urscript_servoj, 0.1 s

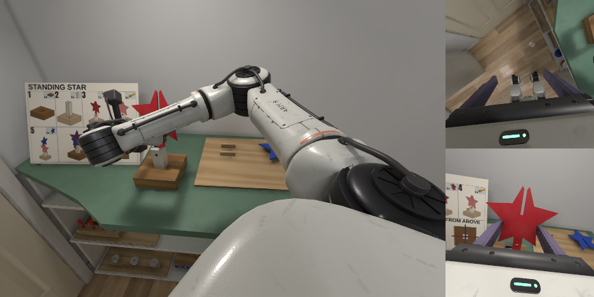R joints 97 48 -106 104 29 -115 -67, 551 -452 203, 38 -87 -31, -92 -40 1, 89. L joints 119 12 -88 77 117 -104 69, 440 25 301, 0 0 -100, 0 -100 0, 128. Torso joints 343. Base. Head -60 35. Camera 114 -76 489, 41 -71 -57, -86 -50 0
servoj([1.6862, 0.8362, -1.8551, 1.8201, 0.5018, -2.0125, -1.1638]) # right
rq_move(79) # right
servoj([2.0846, 0.2117, -1.5339, 1.3387, 2.0370, -1.8163, 1.1968]) # left
rq_move(0) # left
set_torso([0.343])
set_base([0.000, 0.000, 0.0000])
set_head([-1.0451, 0.6103])

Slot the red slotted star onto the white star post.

servoj([1.6673, 0.7769, -1.8644, 1.7592, 0.4704, -2.0075, -1.1556]) # right
rq_move(98) # right
servoj([2.0853, 0.2118, -1.5329, 1.3383, 2.0380, -1.8168, 1.1969]) # left
set_base([0.000, 0.000, -0.0001])
set_head([-1.0424, 0.6115])
